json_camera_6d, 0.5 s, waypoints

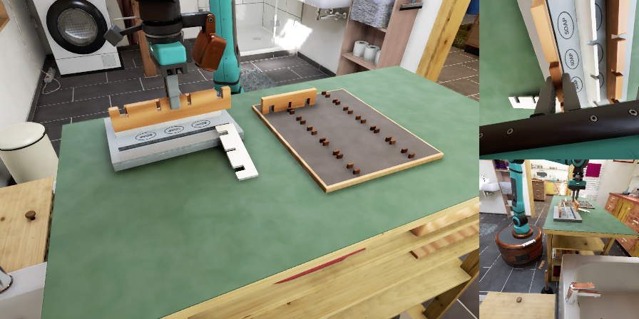R -135 -120 614, 0 79 61, -40 -55 73, 12. Base. Camera 1253, 0 -79 -62
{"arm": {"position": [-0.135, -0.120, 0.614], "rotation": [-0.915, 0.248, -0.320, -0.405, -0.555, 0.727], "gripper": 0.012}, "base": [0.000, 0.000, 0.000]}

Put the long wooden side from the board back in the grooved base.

{"arm": {"position": [-0.135, -0.091, 0.637], "rotation": [-0.914, 0.271, -0.302, -0.401, -0.488, 0.775], "gripper": 0.000}, "base": [0.000, 0.000, 0.000]}
